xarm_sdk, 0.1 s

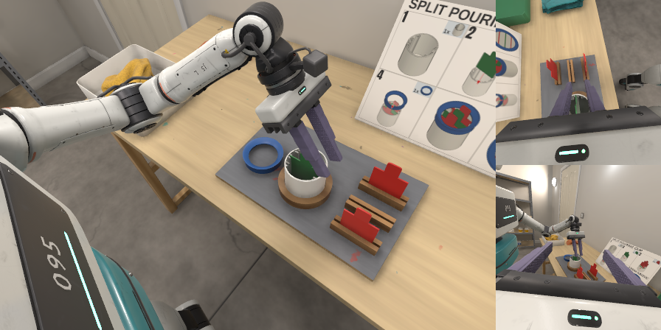R 374 -272 1163, 31 95 -7, 95 -31 1, 128. L 509 51 967, 13 -51 -85, -97 -24 0, 32. Base. Camera 243 -159 1424, 27 53 -80, 80 -59 -12
right.set_servo_cartesian([373.9, -272.0, 1163.0, 175.1, -86.0, 76.9])
right.set_gripper_position(850)
left.set_servo_cartesian([508.6, 50.9, 967.0, -179.9, -31.7, -76.3])
left.set_gripper_position(211)
base.move(0.0, 0.0, 0.0)

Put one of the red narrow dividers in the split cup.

right.set_servo_cartesian([373.9, -272.2, 1163.0, 175.1, -86.0, 77.0])
left.set_servo_cartesian([505.8, 1.4, 961.4, -179.8, -31.8, -76.3])
base.move(-0.1, 0.0, 0.0)
